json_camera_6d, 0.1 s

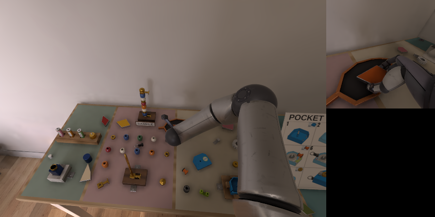R 88 100 779, -22 21 95, 92 -28 27, 35, tips 14 6 104, 13 70 105, 5 38 52, -9 37 47. Base. Head -22 46. Camera 655, 0 -70 -72
{"arm": {"position": [0.088, 0.100, 0.779], "rotation": [-0.323, -0.938, 0.128, 0.921, -0.280, 0.272], "gripper": 0.035, "thumb": [0.014, 0.006, 0.104], "index": [0.013, 0.070, 0.105], "middle": [0.005, 0.038, 0.052], "ring": [-0.009, 0.037, 0.047]}, "base": [0.000, 0.000, 0.000], "head": [-0.379, 0.798]}

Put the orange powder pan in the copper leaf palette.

{"arm": {"position": [0.090, 0.102, 0.779], "rotation": [-0.330, -0.937, 0.119, 0.917, -0.288, 0.276], "gripper": 0.020, "thumb": [0.014, 0.016, 0.104], "index": [0.013, 0.059, 0.105], "middle": [0.005, 0.038, 0.052], "ring": [-0.009, 0.037, 0.047]}, "base": [0.000, 0.000, 0.000], "head": [-0.379, 0.798]}
